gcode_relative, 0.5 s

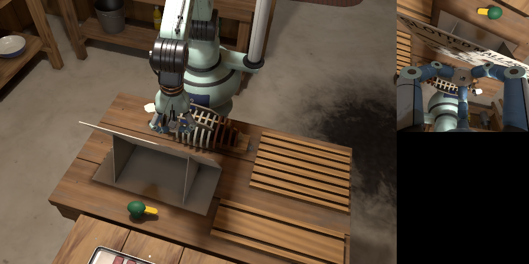R 489 68 1149, 1 0 -100, -17 -98 0, 32, tips 0 -25 131, 21 12 131, -21 11 131. Base. Camera 1059 305 1882, -61 -17 -77, -30 95 2

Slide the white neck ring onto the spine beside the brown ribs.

G91 G1 X-109.0 Y57.0 Z-55.9 A0.1 B-0.1 C0.2 S17.2
